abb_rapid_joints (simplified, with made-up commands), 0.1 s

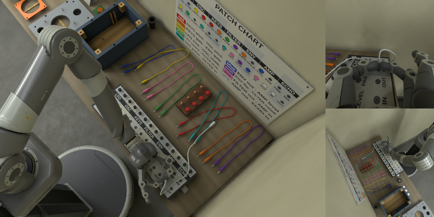R joints -18 73 -31 125 109 -52 113, 358 -368 77, -12 -96 -25, -99 12 1, 3, tips 0 -16 159, 30 95 176, 0 10 161, -30 94 177. Torso joints 878. Base. Camera 311 -425 1184, 23 22 -95, 66 -75 -2
MoveAbsJ [-17.7,72.9,-30.9,124.6,108.9,-51.6,113.4], v10, fine, tool0;
g_MoveTo 2.7;
Set_thumb [0.0,-15.7,158.9];
Set_index [30.3,94.8,175.8];
Set_middle [0.0,10.3,161.1];
Set_ring [-30.3,94.4,176.7];
Set_torso [878.3];
Set_base [0.0,0.0,0.0];

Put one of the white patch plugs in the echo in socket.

g_MoveTo 0.0;
Set_thumb [0.0,-12.2,156.4];
Set_index [30.3,94.9,175.7];
Set_middle [0.0,3.8,158.1];
Set_ring [-30.3,93.6,176.6];
Set_base [-0.2,0.0,0.0];
